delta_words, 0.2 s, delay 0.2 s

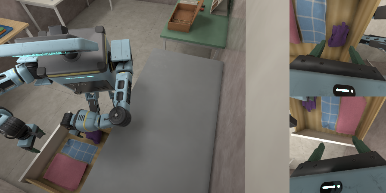R -611 825 280, 0 100 -1, 9 -1 -100, 90. L -449 984 412, 4 99 11, 34 -12 93, 76. Base. Camera 1792, -3 82 57, 100 4 0

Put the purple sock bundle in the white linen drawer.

R right 0 L right 9 up 93 near 8 tipaway 0 B500500500
